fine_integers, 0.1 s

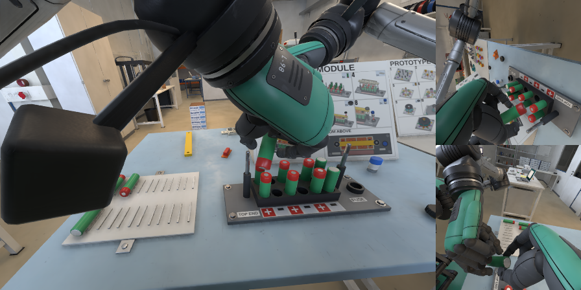R 500 -28 189, -46 14 -87, 3 99 14, 10, tips 14 26 124, 16 57 125, 6 45 63, -10 42 56, -22 41 51. L 471 -23 167, 70 8 -70, 10 97 21, 16, tips 15 -26 124, 16 -69 126, 7 -45 65, -10 -42 58, -22 -41 52. Base. Head 9 4. Camera 268 14 269, 89 15 -43, 14 -99 -6
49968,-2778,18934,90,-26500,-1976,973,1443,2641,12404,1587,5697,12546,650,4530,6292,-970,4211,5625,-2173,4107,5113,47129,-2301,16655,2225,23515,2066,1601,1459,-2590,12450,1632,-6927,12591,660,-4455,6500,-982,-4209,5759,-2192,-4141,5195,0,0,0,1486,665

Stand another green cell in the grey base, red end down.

49964,-2779,18960,90,-26498,-1978,0,1675,4295,11929,1893,3984,11840,647,4533,6268,-979,4229,5600,-2139,4116,5100,47118,-2304,16651,2227,23515,2065,2055,1515,-2208,12442,1527,-7106,12582,660,-4354,7159,-984,-4124,6297,-2083,-3950,5727,0,-1,0,1476,686
